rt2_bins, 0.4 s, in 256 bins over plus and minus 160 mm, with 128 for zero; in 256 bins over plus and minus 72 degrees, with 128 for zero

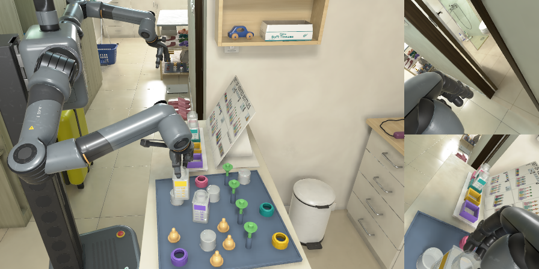R 371 -409 1029, 0 -1 -100, 47 89 -1, 32, tips 16 21 124, 25 68 125, 6 69 124, -13 42 57. L 518 424 1119, 1 0 -100, -64 -77 0, 96, tips 17 13 122, 29 -106 123, 6 -107 125, -18 -107 121. Camera 168 -1184 1627, 29 81 -51, 94 -34 0

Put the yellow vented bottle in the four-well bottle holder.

0 159 193 131 128 127 130 211 129 129 127 128 128 128 128 128 128 128 129 128 128 128 128 128 128 128 0 128 128 128 128 128 128 128 128 128 128 128 128
